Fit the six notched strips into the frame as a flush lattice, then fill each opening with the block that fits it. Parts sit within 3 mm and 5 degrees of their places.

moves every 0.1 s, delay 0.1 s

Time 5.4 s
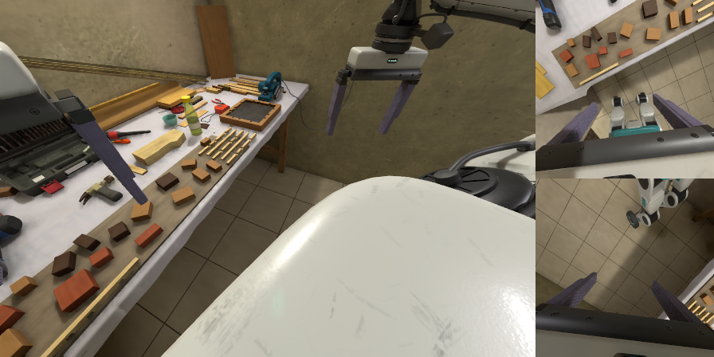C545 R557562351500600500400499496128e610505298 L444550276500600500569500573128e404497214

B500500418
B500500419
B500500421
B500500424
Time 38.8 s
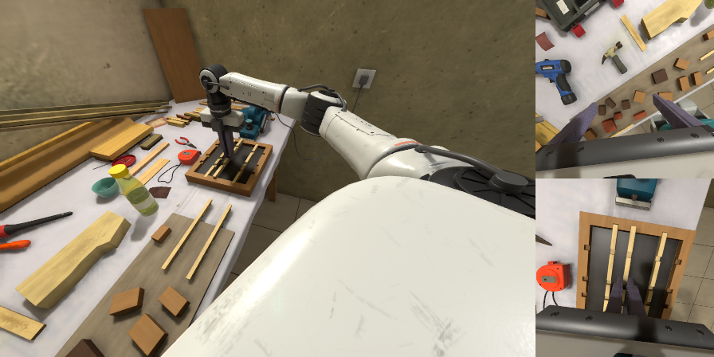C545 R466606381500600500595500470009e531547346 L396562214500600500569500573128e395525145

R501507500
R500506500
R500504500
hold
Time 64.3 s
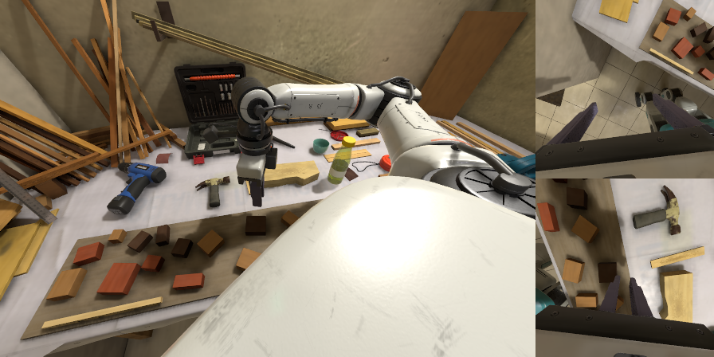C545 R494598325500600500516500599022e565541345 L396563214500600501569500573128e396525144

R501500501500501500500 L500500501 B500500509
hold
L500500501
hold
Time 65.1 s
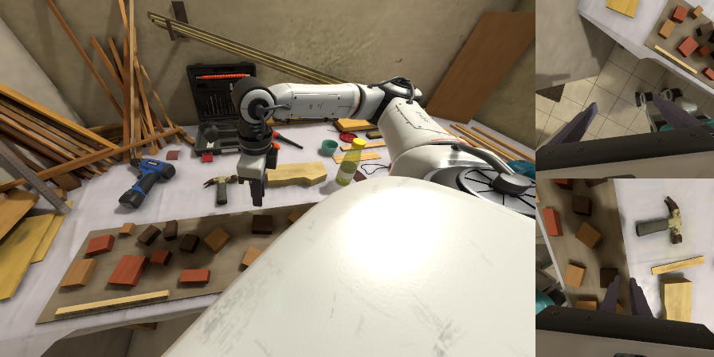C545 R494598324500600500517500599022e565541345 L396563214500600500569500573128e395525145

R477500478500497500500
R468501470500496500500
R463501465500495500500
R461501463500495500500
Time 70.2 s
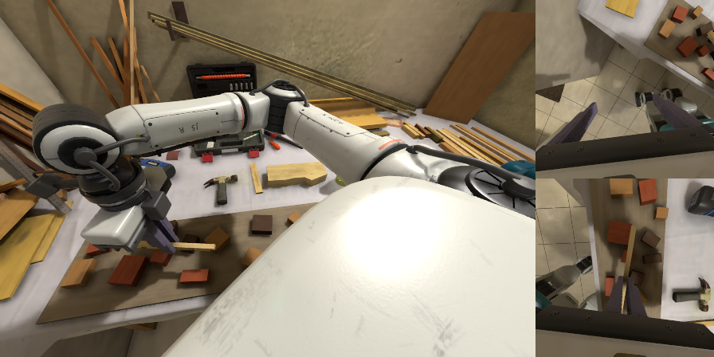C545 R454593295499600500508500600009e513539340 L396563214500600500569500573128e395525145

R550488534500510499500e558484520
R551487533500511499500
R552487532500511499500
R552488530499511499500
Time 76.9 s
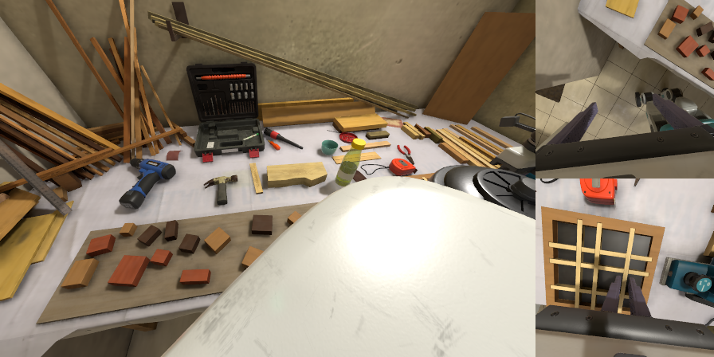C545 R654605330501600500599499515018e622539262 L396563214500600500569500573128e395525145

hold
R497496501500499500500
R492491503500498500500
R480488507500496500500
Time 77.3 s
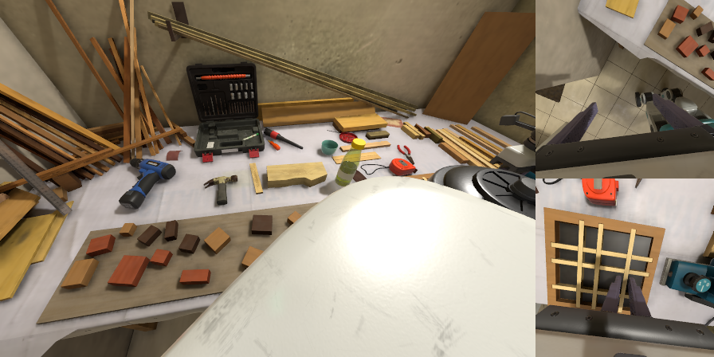C545 R653603330501600500599499517018e622538262 L396563214500600500569500573128e395525145

R464490511500494500500e500498500
R453494514500492500519e500501501
R449498514500491501500e501502504
R448499513500490501500e501501507
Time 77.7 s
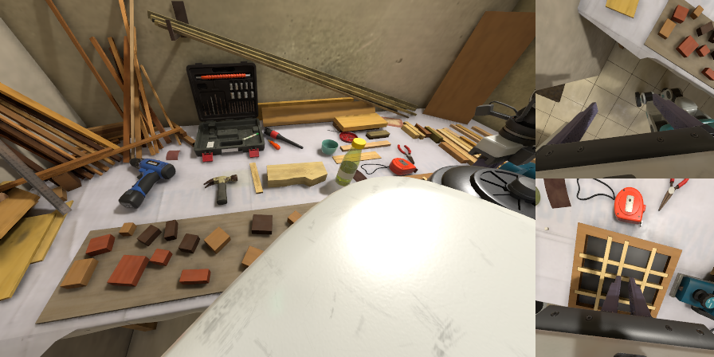C545 R634599336501600500596499528018e623537262 L396563214500600500569500573128e395525145

R447500513500490501500e501501510
R447500511500490501500e501501513
R447500509500489501500e501501515
R446500507500489501500e500501517
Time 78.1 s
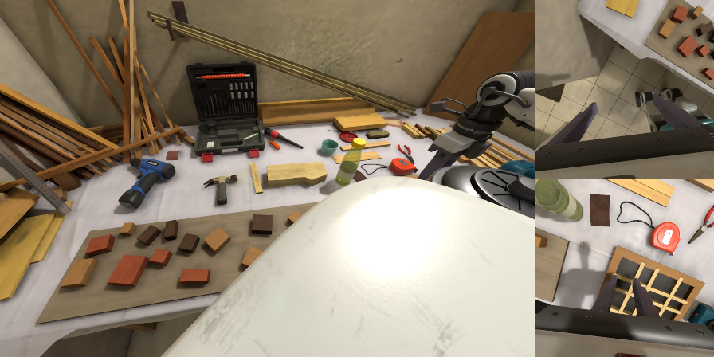C545 R611599341501600500590499543037e623537267 L396563214500600500569500573128e395525145

R446500506500490501500e500500520
R446500504500490501500e499500523
R446500502500489501500e498500525
R446500500500489501500e497500528
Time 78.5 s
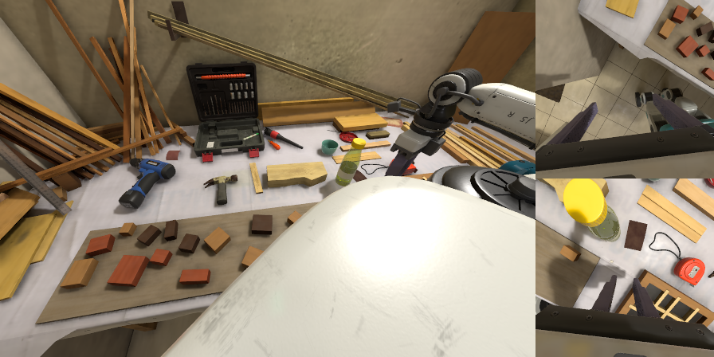C545 R587599343501600500582499557037e622537277 L396563214500600500569500573128e395525145

R446500498500489501500e495500531
R446500496500489500500e493500534
R447500494500489501500e491500536
R447500492500489501500e488501538
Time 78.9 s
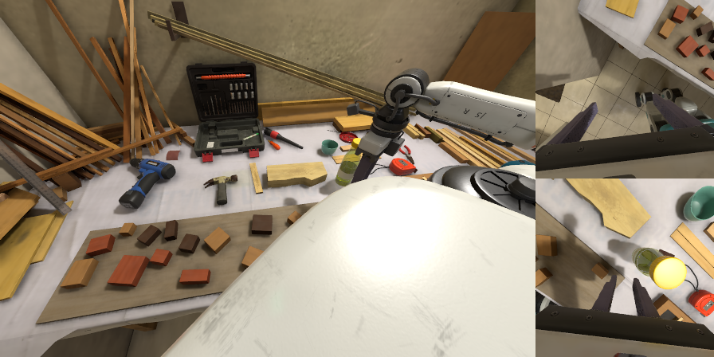C545 R564599341501600500572499570037e620537292 L396563214500600500569500573128e395525145

R447500490500489501500
R447500487500489501500
R448500485499489501500
R449500484499489501500
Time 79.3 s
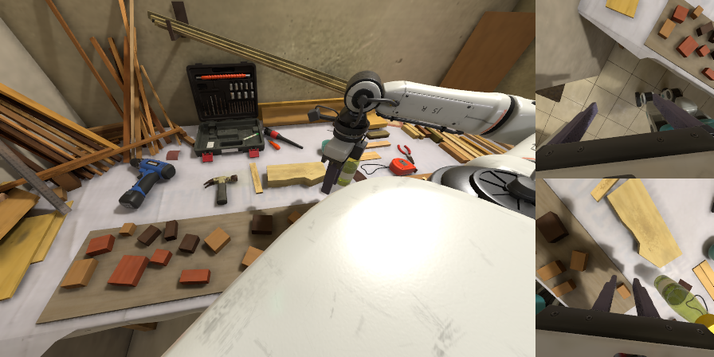C545 R540599336501600500559499581037e611536311 L396563214500600500569500573128e395525145

R449500482500488501500
R450500479500489500500
R451500477500489500500
R452500476500489501500
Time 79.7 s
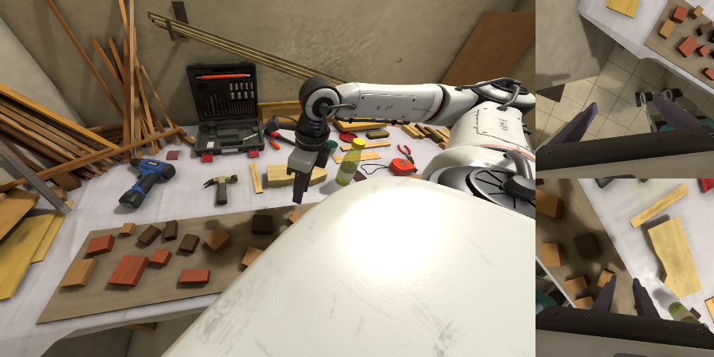C545 R518599327501600500544499590037e592537331 L396563214500600500569500573128e395525145

R453500474499489501500e446500533
R453500473499489501500e442499529
R454500471500489501500e439499524
R455500469500490501500e437500518
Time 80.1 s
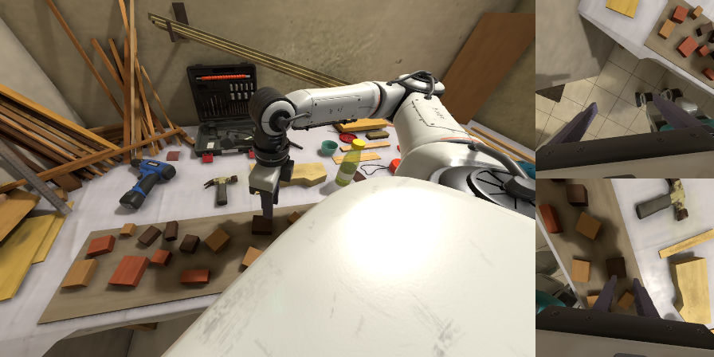C545 R498600315501600500528499596037e566537344 L396563214500600500569500573128e395525145

R456500468499490501500e437500511
R458500467499489501500e437499503
R459500465500489501500e438499499
R459500464500490501500e438500493
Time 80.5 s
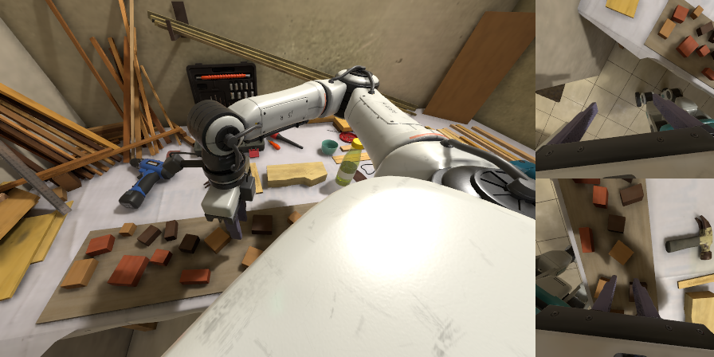C545 R479599301501600500513500599037e538536347 L396563214500600500569500573128e395525145

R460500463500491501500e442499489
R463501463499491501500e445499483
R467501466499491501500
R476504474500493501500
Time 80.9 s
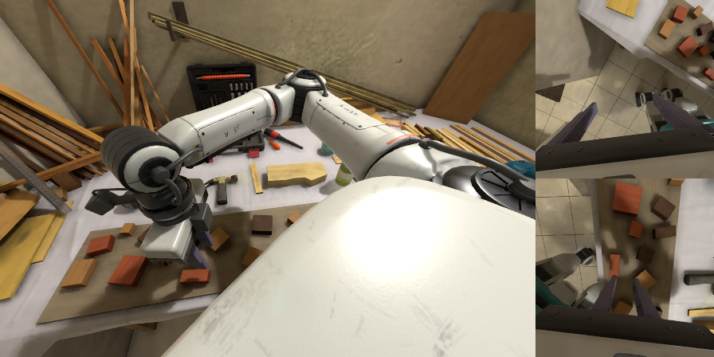C545 R463600285501600500499500600037e513536341 L396563214500600500569500573128e395525145

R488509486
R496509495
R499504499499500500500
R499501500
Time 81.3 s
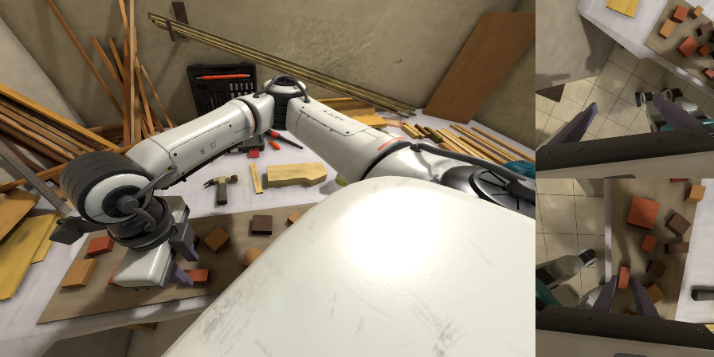C545 R459603281500600500496500600037e508538338 L396563214500600500569500572128e395525145

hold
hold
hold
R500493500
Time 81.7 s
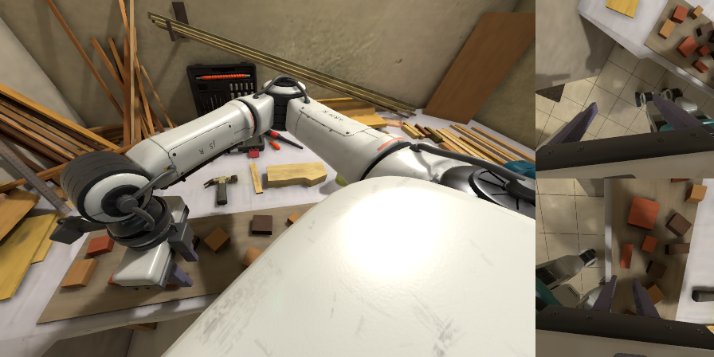C545 R459603281500600500496500600037e508538338 L396563214500600500569500573128e395525145

R498487499500499500500
R495489497
R494495496500498500500
R496498497
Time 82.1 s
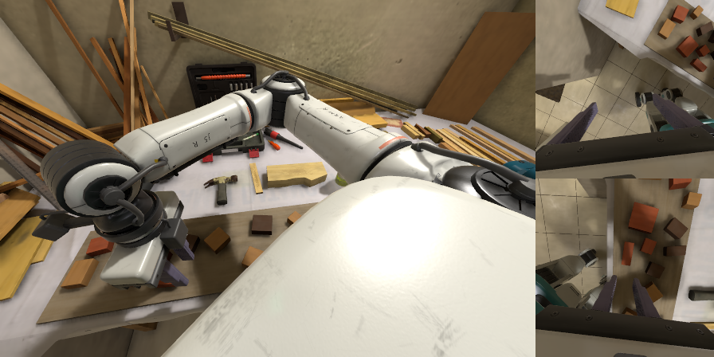C545 R457599280500600500494500600037e507536337 L396563214500600500569500573128e395525145

hold
hold
hold
B500500495
B500500481
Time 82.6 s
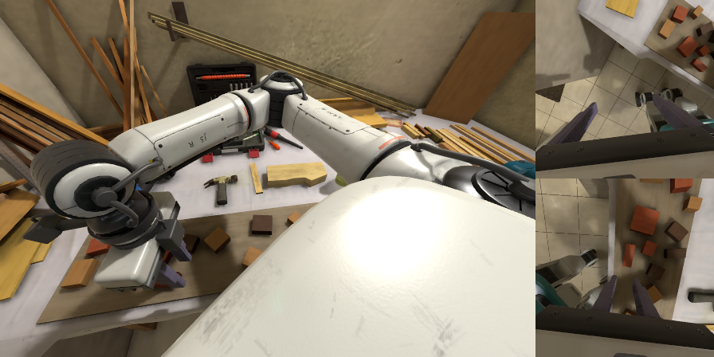C545 R457599280500600500494500600037e506536337 L396563214500600500569500573128e395525145

L500500501 B500500467
B500500462
B500500471
R500500500
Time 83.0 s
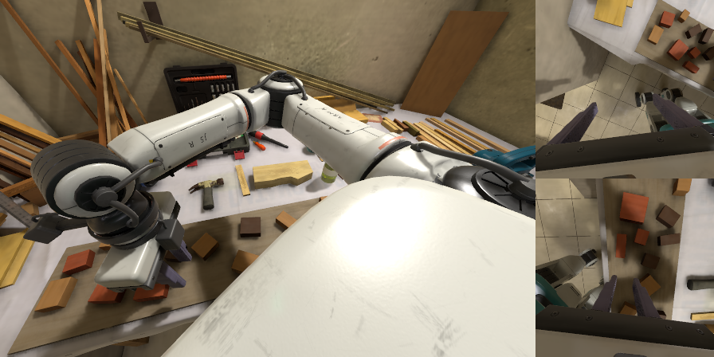C545 R457599280500600500494500600037e506536337 L396563214500600500569500572128e395525145

L500500498
hold
L500500500
R500500500
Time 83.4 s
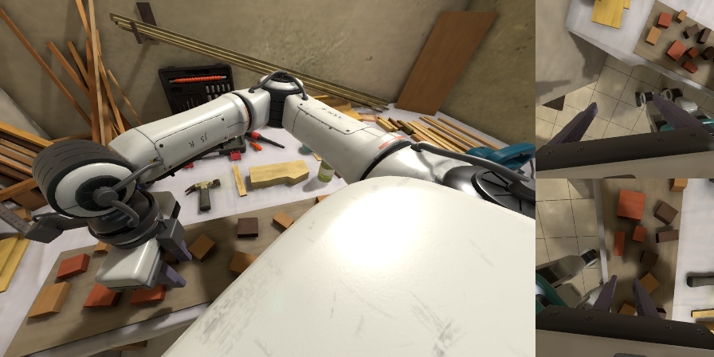C545 R457599280500600500494500600037e506536337 L396563214500600500569500573128e395525145

hold
hold
R495501496500499500500
R490502492500497500500
R483503488500495500500
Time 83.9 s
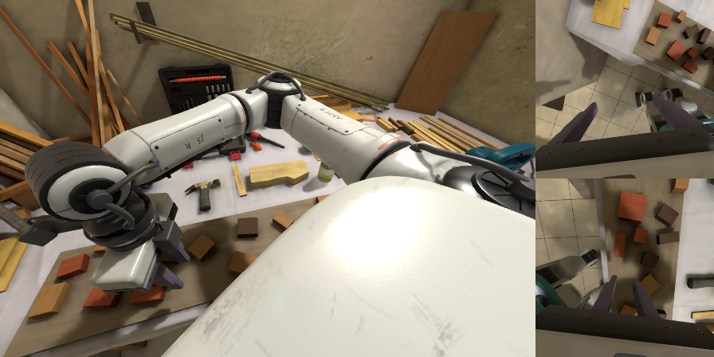C545 R455599278500600500492500600037e504536335 L396563214500600500569500573128e395525145

R480505486500494500500
R486508489500495500500
R494510495
hold
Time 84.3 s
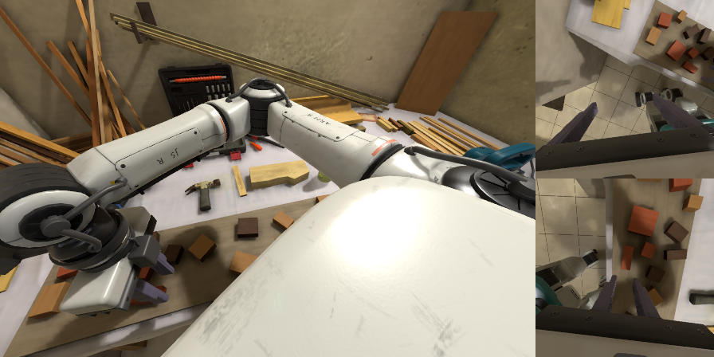C545 R449602274501600500485500599037e498538331 L396563214500600500569500573128e395525145

R500502500
hold
hold
hold
R494494499
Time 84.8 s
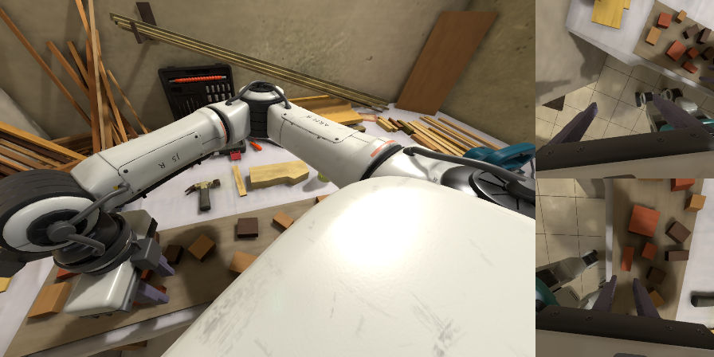C545 R449603274500600500485500599037e498538331 L396563214500600500569500573128e395525145

R487490498
R475493495
R467499493500499500496
R475505495
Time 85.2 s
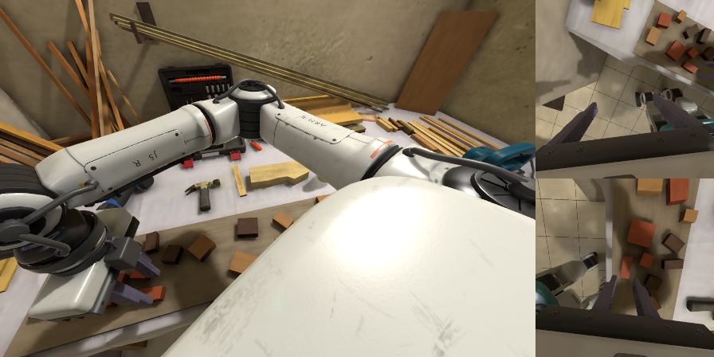C545 R439600272501600500485500599037e491536326 L396563214500600500569500573128e395525145

R488509498
R496507499
R499503500
hold
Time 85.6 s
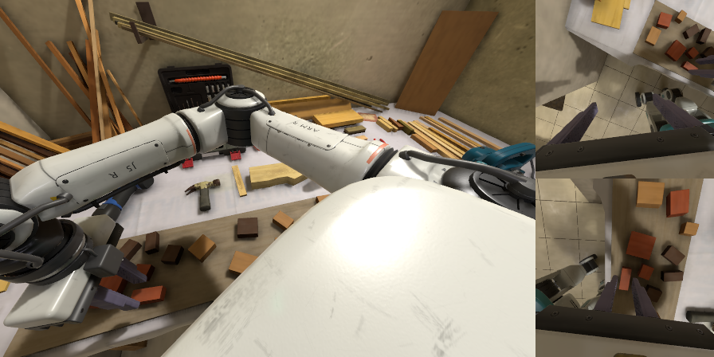C545 R436603272500600500485500599033e490538324 L396563214500600500569500572128e395525145

hold
hold
R502503500
R504507501
R503510501500501500500
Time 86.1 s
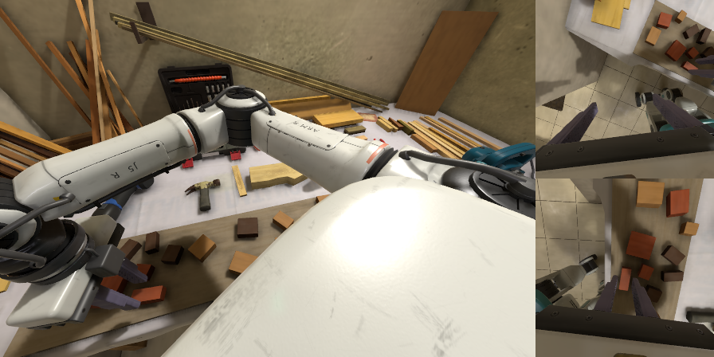C545 R436604272500600500485500599033e490538325 L396563214500600500569500573128e395525145

R502511501
R501512500
R500512500
R500508500
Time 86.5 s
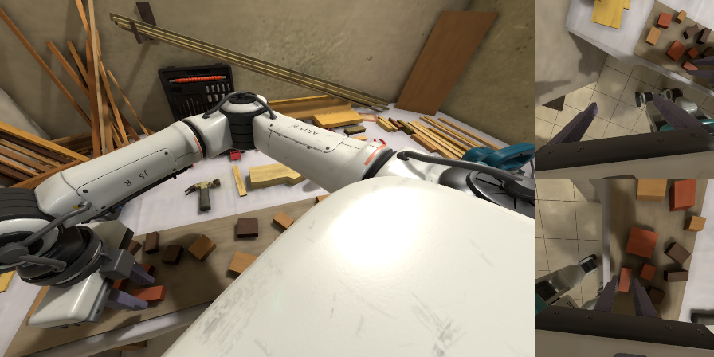C545 R437609272500600500486500599033e491541325 L396563214500600500569500573128e395525145

hold
R500501500
R500500500500500500467
hold
hold
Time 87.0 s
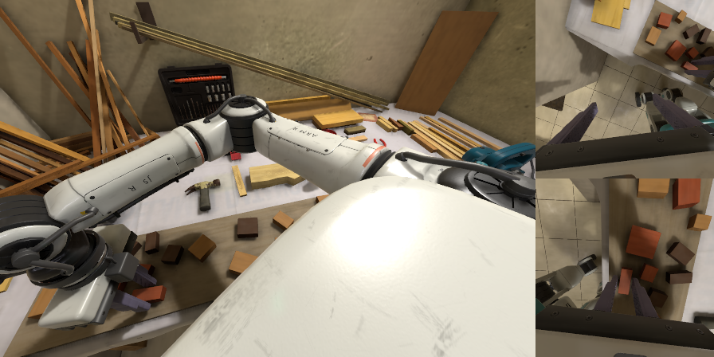C545 R437610272500600500485500599033e491542325 L396563214500600500569500573128e395525145

R500500500
hold
hold
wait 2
R500491500
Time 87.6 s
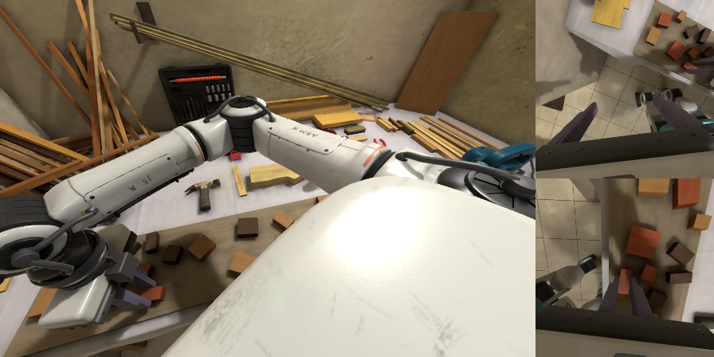C545 R437610272500600500485500599024e491542325 L396563214500600500569500573128e395525145

R502481501
R511472507
R522469513
R534476520500499500500
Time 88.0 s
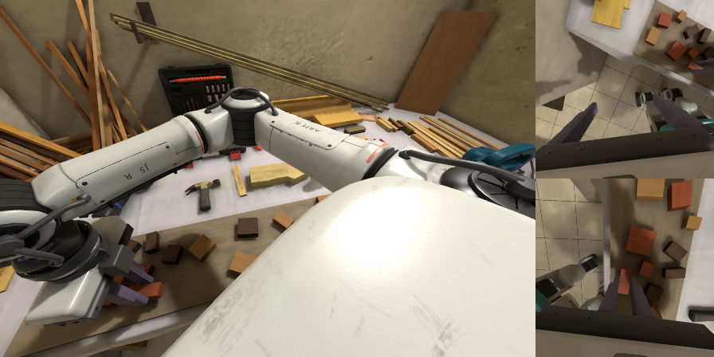C545 R441601274500600500485500599024e495536329 L396563214500600500569500573128e395525145

R542487524
R546494526500499499500
R547498526
R547500525
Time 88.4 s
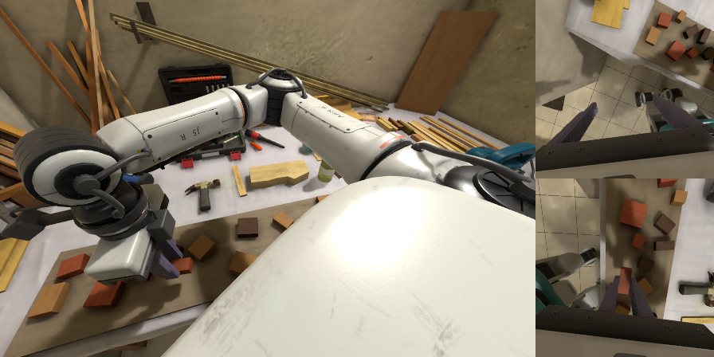C545 R459596284499600500484500599024e513535340 L396563214500600500569500573128e395525145

R547501524500499499500
R548501524
R548500525
R547500525500499499500
